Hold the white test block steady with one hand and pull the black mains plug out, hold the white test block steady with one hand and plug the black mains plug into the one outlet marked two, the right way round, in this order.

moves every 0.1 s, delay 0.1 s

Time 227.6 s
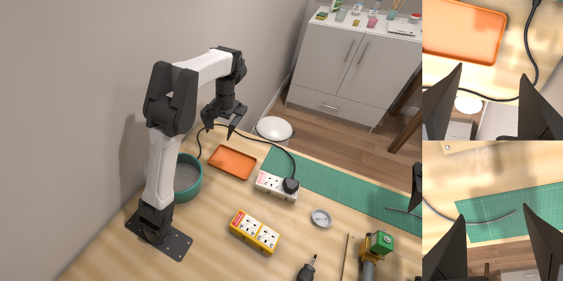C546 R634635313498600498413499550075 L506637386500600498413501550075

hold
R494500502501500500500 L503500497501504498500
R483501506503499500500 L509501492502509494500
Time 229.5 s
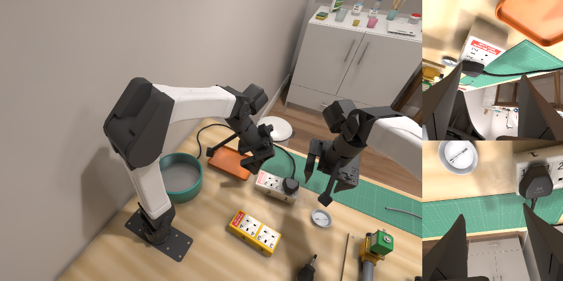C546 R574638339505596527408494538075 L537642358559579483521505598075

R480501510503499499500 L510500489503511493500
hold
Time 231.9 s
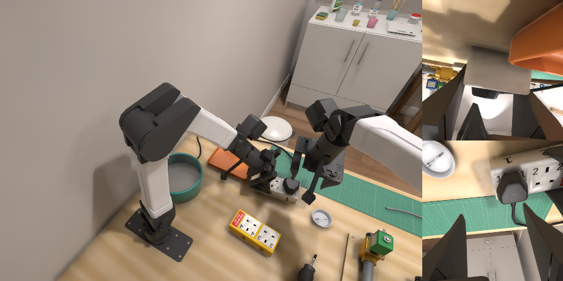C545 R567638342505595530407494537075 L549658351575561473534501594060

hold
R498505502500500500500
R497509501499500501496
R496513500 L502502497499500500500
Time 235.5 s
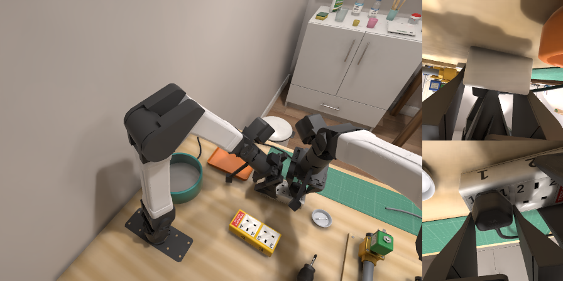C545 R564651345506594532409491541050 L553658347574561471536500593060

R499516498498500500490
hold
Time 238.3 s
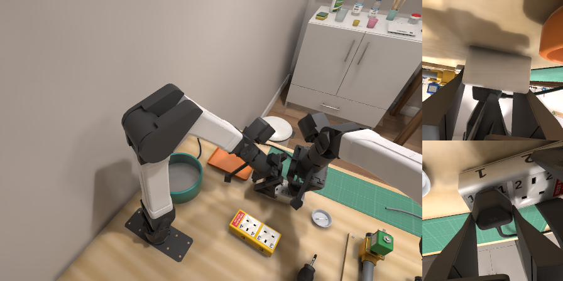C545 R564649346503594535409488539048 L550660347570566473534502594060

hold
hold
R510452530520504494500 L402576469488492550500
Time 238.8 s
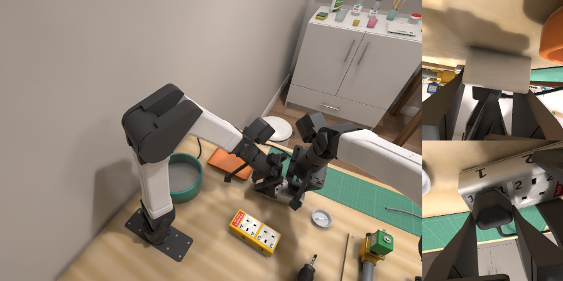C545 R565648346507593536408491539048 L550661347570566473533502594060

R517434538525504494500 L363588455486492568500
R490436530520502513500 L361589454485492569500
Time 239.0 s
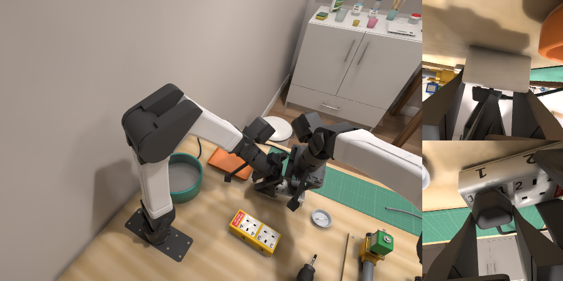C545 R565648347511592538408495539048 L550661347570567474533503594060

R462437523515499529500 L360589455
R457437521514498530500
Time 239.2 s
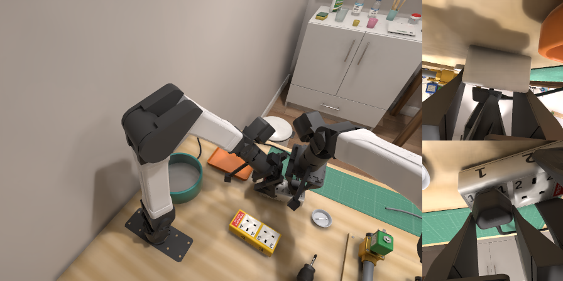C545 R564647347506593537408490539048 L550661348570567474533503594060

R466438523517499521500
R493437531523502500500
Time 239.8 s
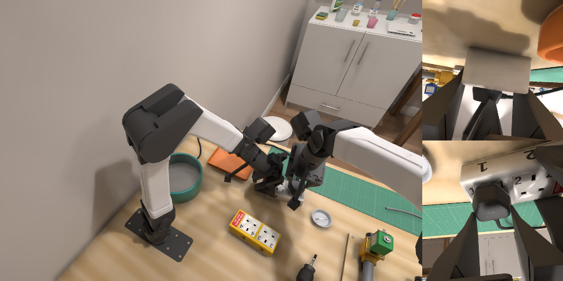C545 R565645347513591539407497537043 L550661348569568475532502595060

R459449519514500533490 L362586453
R460462515510499530465 L370584455485493564500
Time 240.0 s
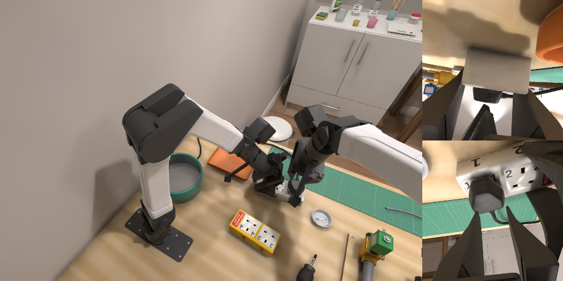C545 R561639348501591542409484538032 L550661348569568475532502595060

R483484510504499513500 L374583457485493562500
R499496506
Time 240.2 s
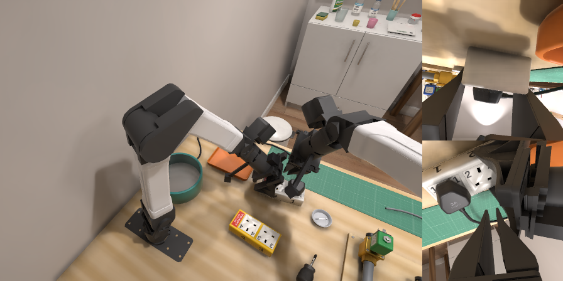C545 R553634349484587546413466535000 L550661348569567475532502595060

L374583457
hold
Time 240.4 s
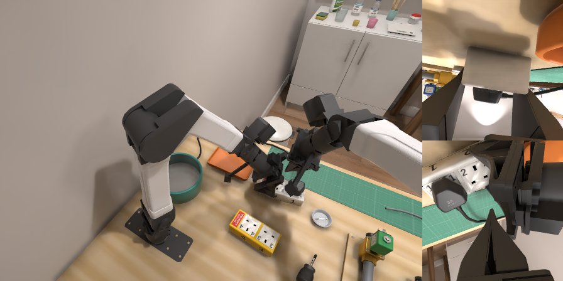C545 R553633350483587547413465535000 L550661348569567475532502595060

R500500500500500500500 L500500500500500500500
hold
hold
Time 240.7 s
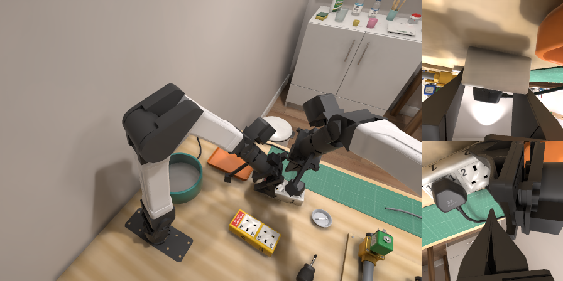C545 R553633350483587547413465534000 L551660348570566474533501594060

hold
hold
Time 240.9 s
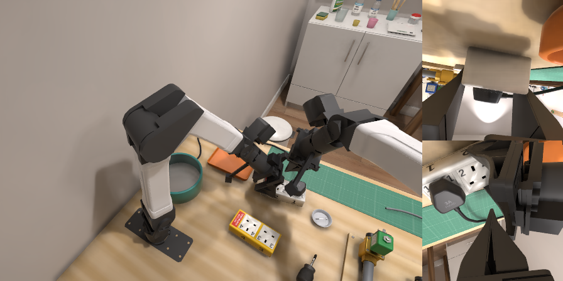C545 R553633350483587547413465534000 L553658348573563474534500594060

R508505499497500496518
R517510497494499492540
R525514495491498488540
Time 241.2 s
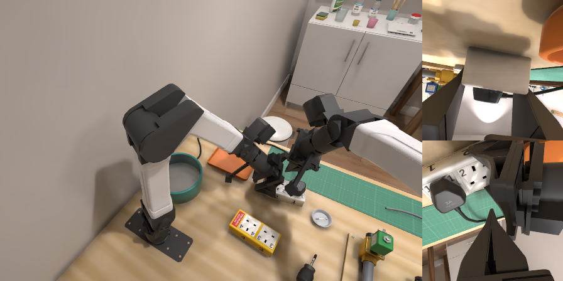C545 R554633350485588546412466535006 L553658348573563474533500594060

R529518493490498485525
R527523491490499486500
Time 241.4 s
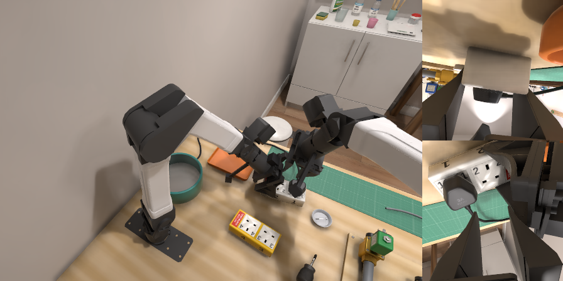C545 R558636348490591541410475535046 L553658348573563474533500594060

R521527490491499489511
R512525495494499493500
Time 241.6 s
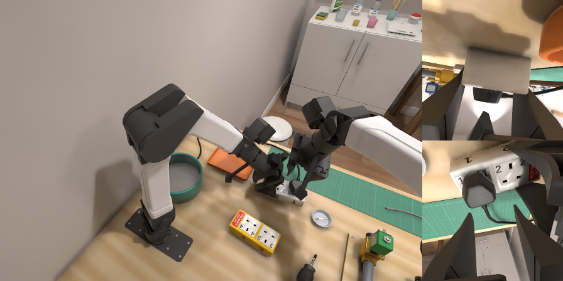C545 R563639346499594535407486535053 L553658348573564474533500594060

R505523498497499497500
R502519501499500499500
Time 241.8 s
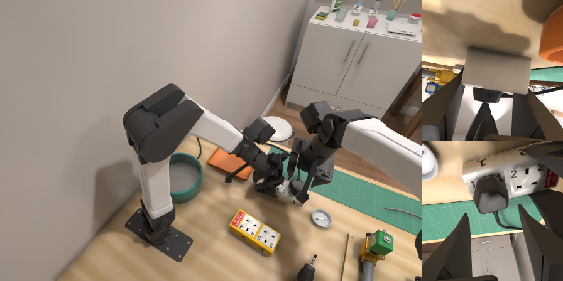C545 R565643345503595531407492535064 L553658348573564474533500594060

R501516500
R501512500
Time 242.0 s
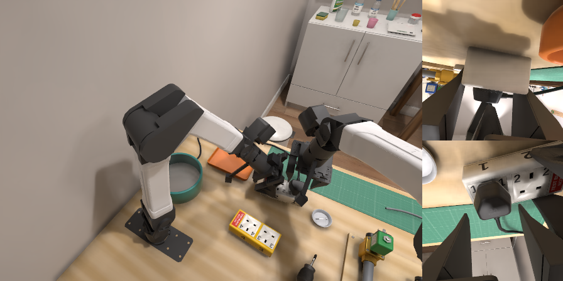C545 R565646346503595532407492535064 L553658348573564474533500594060

R502509499
hold
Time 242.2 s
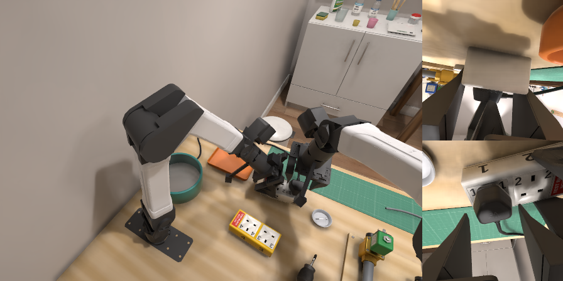C545 R565647346503595532406492534064 L553658348573564474533500594060

hold
R501506499499501499487
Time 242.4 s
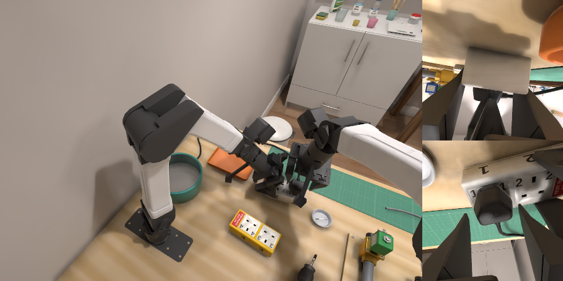C545 R565648346503595531407492535064 L553658348573564474533500594060

R500506500
R501509500
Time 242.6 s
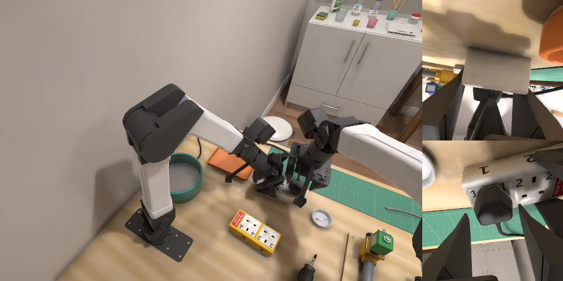C545 R565648346503595531407492535057 L553658348573564474533500594060

R501514500
R501519500
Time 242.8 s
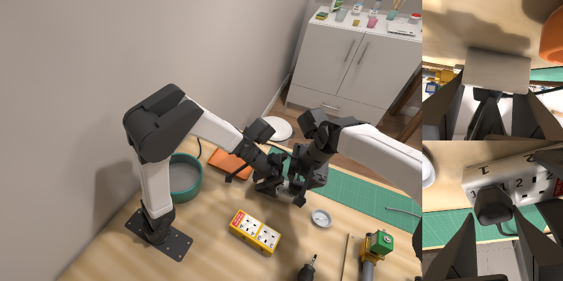C545 R565648346504595531407492535051 L553658348573564474533500594060

R501521499
R501518498498500499500
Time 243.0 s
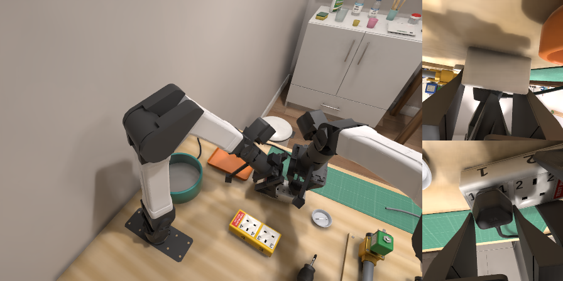C545 R565650346503595532407491535051 L553658348573564474533500594060

hold
R501514497498500499460
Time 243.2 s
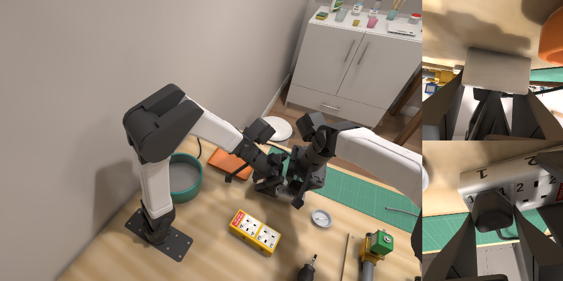C545 R565651347503595532407491535051 L552658348573564475533500594060

R501514497498500499460
R502514497497500499460
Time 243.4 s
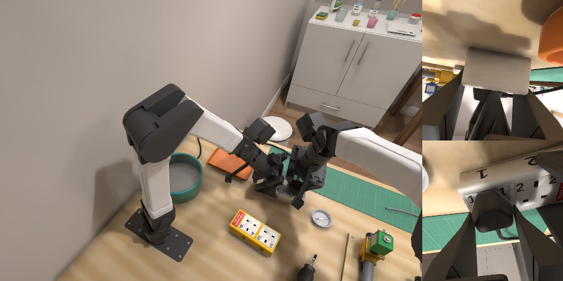C545 R565651347503594533407491535049 L552658348573564475533500594060

R502515497497500499490
R501514497497500499490
R501514497497500499490
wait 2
R500500502501500500500 L462539491496495523500
R499485508506501501500 L433565483493492539500
R507470519512502496500 L404582475490490552500
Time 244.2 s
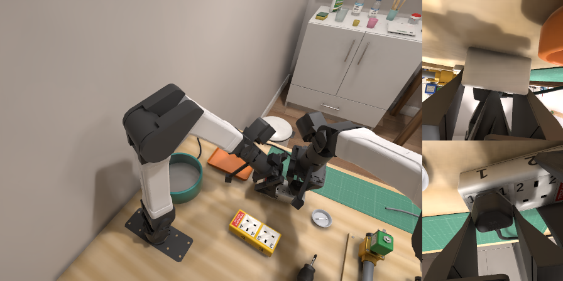C545 R565651347503594533407491535049 L552659348572564475533500594060

R514454529519502491500 L379594468488489563500
R518440536525503490500 L359599460487489572500
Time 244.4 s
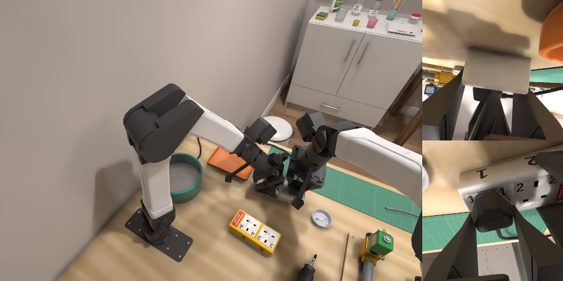C545 R565650347504594533407492535049 L551660348570567475532501595060

R515429538527503494500 L345599456487489577500
R488430528521501512500 L341599454486490578500
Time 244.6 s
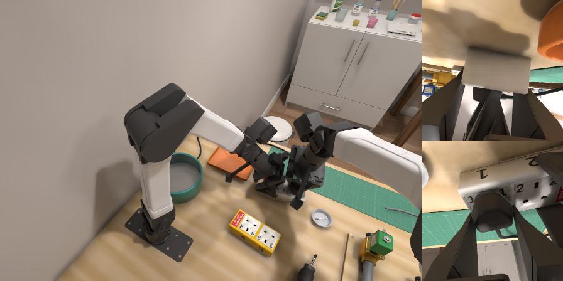C545 R566650348507593535406494534049 L551661348569568476531502595060

R461433518514499528500 L340598453
R456433516513498529500
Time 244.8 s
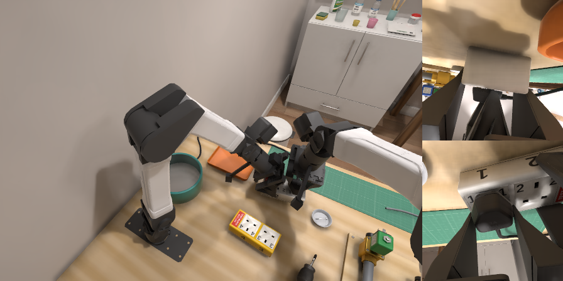C545 R566649348506593535406493534049 L551661348569569476531503595060

R465432519516499521500 L340597453
R491431530523502503500
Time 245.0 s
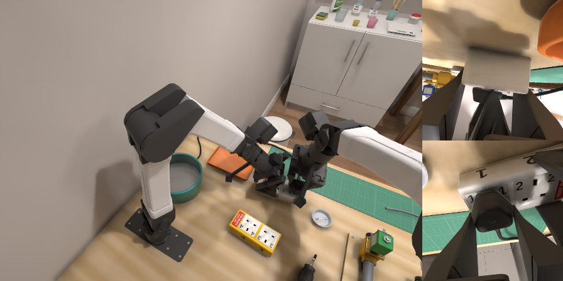C545 R565649347499594533407487534049 L551661348569569476531502595060

R516429540530505487500 L340597454
R521429542530506486500
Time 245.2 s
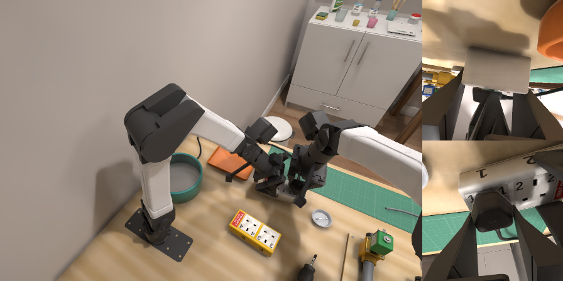C545 R565649348501594533406489534049 L551661348569569476531503595060

R513430538527505495500
R486435526520502515500
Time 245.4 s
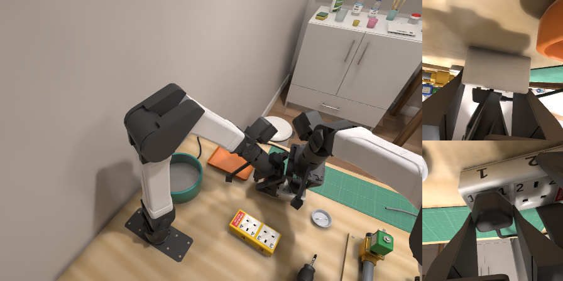C545 R566649348510593536406497533049 L551661349569568476530503595060

R461437515513499530500 L341597452
R456441511511499531500 L348595454486491574500
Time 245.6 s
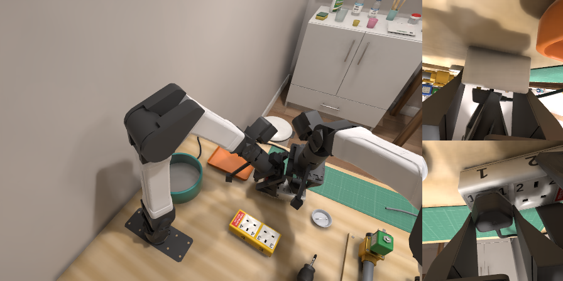C545 R566649348507593536406494534049 L551661349569568476530503595060

R462445512512500523500 L359591458487491569500
R475450517515501512500 L380583464488491559500
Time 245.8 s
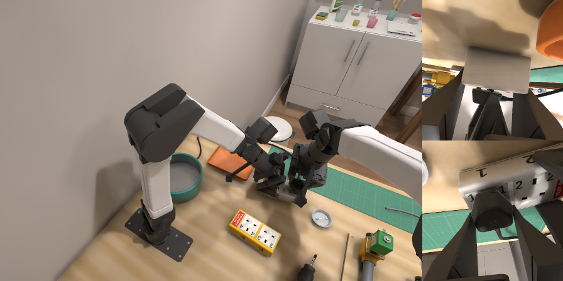C545 R565649348499594533407487533049 L551661348569568476531502595060

R487455522517502504500 L400575470490491550500
R490456523518503503500 L404573471490491548500
